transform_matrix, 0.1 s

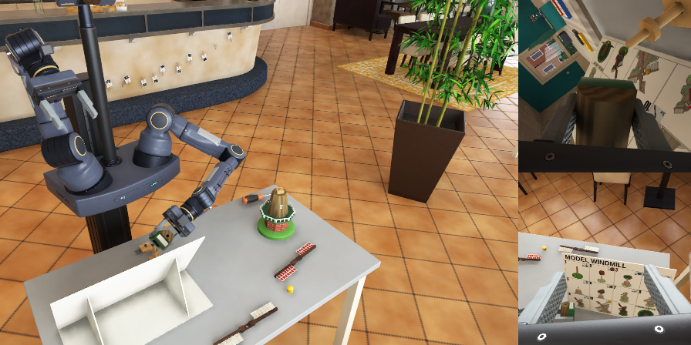R 398 -277 620, 76 6 -65, 7 -100 0, 81. L 435 -107 135, 6 -96 -28, 62 26 -74, 51. Base. Camera 1297 -647 1018, -54 66 -52, 75 66 5
right matrix: 0.644 0.074 0.762 0.398 0.046 -0.997 0.059 -0.277 0.764 -0.003 -0.645 0.620; gripper: 0.081
left matrix: -0.784 0.618 0.064 0.435 0.124 0.257 -0.958 -0.107 -0.609 -0.743 -0.278 0.135; gripper: 0.051
base: 0.000 0.000 0.000

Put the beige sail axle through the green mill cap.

right matrix: 0.644 0.074 0.762 0.398 0.045 -0.997 0.059 -0.277 0.764 -0.004 -0.645 0.620
left matrix: -0.854 0.452 0.259 0.448 -0.143 0.275 -0.951 -0.074 -0.501 -0.849 -0.170 0.148; gripper: 0.042
